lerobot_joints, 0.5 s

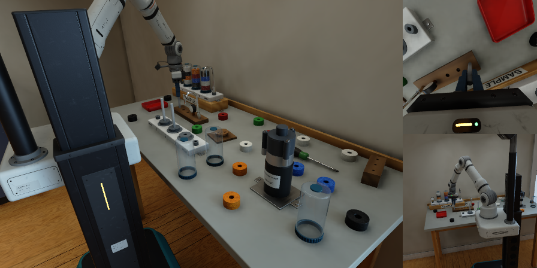R joints 58 42 99 0 40 52, 361 -471 95, 0 0 -100, 94 -34 0, 11. Torso joints 537. Base. Camera -808 3 465, 80 -41 -44, -48 -88 -6
{"j1.pos": 57.5, "j2.pos": 41.8, "j3.pos": 98.7, "j4.pos": 0.2, "j5.pos": 39.7, "j6.pos": 52.3, "grip.pos": 10, "t1.pos": 537.0, "forward.pos": 0.0, "left.pos": 0.0, "turn_left.pos": 0.0}

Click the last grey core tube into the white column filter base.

{"j1.pos": 58.2, "j2.pos": 37.2, "j3.pos": 99.9, "j4.pos": 0.2, "j5.pos": 43.1, "j6.pos": 51.6, "grip.pos": 6, "t1.pos": 537.0, "forward.pos": 0.0, "left.pos": 0.0, "turn_left.pos": 0.0}
